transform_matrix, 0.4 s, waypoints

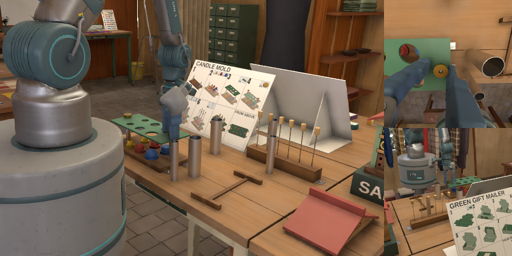R 369 261 113, -1 -1 -100, 11 -99 0, 40. Base. Camera 60 -791 522, 31 89 -33, 95 -32 3
matrix: 0.994 0.108 -0.005 0.369 0.108 -0.994 -0.005 0.261 -0.006 0.005 -1.000 0.113; gripper: 0.040
base: 0.000 0.000 0.000

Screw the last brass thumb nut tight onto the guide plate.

matrix: 0.995 0.105 -0.003 0.369 0.105 -0.995 -0.002 0.260 -0.003 0.001 -1.000 0.113; gripper: 0.000
